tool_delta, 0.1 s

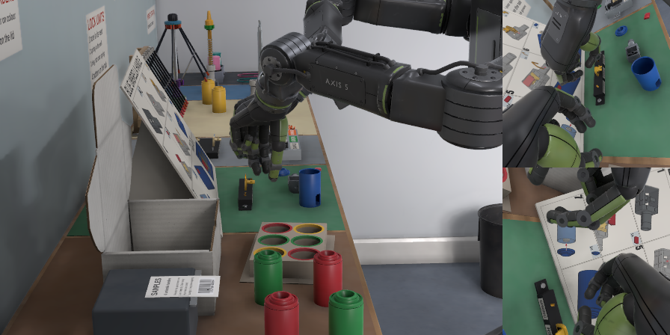R -12 400 1451, -27 92 29, -83 -6 -56, 2, tips 17 34 107, 18 59 108, 6 44 74, -10 40 66, -21 39 60. L 17 382 1313, 0 100 0, 43 0 -90, 27, tips 15 -26 124, 23 -68 125, 7 -68 125, -10 -40 66, -22 -39 60. Base. Camera 486, -1 28 96, 100 2 0

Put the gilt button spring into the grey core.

R500506515495497489501t500500500i500500500m500500500r500500500l501500500 L500500500500500500501t500500500i500500500m500500500r500500501l500500500 B500500500
